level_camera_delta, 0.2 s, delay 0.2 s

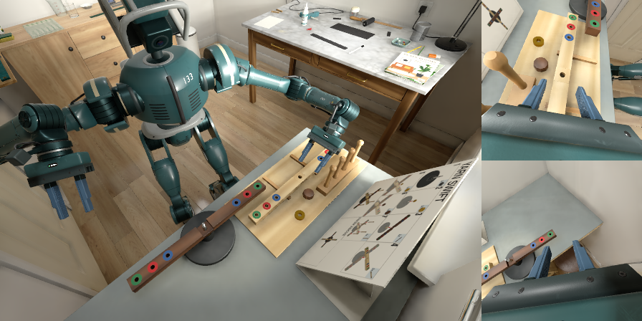R -393 462 258, 22 72 -66, -95 1 -31, 43. L 208 646 517, -52 71 -47, -67 0 74, 58. Base. Camera 716, -4 77 64, 100 5 0

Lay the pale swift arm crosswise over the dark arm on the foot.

R500500500 L498504499500500500500
